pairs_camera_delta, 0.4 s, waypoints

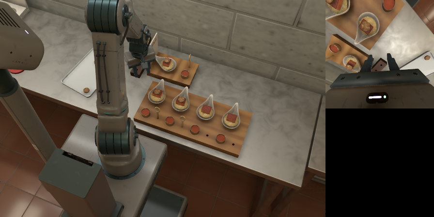R -84 -148 1463, 3 53 85, -93 31 -17, 42. Base. Camera 1279, -1 -53 -85

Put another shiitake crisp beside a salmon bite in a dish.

position x=-135 y=-60 z=+74 rotation rx=+0.0 ry=+0.7 rz=+1.8 | base forward=+0 left=+0 turn_left=+0.0
